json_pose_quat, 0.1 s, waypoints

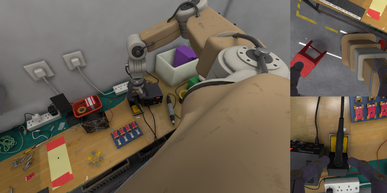R 354 -409 137, 9 -5 -99, 56 83 1, 32, tips 0 -25 146, 0 24 146. L 279 284 339, 0 0 -100, 0 -100 0, 126, tips 0 75 146, 0 -74 147. Base. Head -55 50. Camera 61 -64 689, 37 -53 -77, -82 -57 0
{"right": {"position": [0.354, -0.409, 0.137], "rotation": [0.049, 0.294, 0.954, -0.010], "gripper": 0.032, "thumb": [0.000, -0.025, 0.146], "index": [0.000, 0.024, 0.146]}, "left": {"position": [0.279, 0.284, 0.339], "rotation": [0.000, -1.000, 0.000, 0.001], "gripper": 0.126, "thumb": [0.000, 0.075, 0.146], "index": [0.000, -0.074, 0.147]}, "base": [0.000, 0.000, 0.000], "head": [-0.960, 0.873]}

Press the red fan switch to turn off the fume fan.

{"right": {"position": [0.354, -0.409, 0.152], "rotation": [0.051, 0.294, 0.954, -0.015]}, "left": {"rotation": [0.000, -1.000, 0.000, 0.000]}}
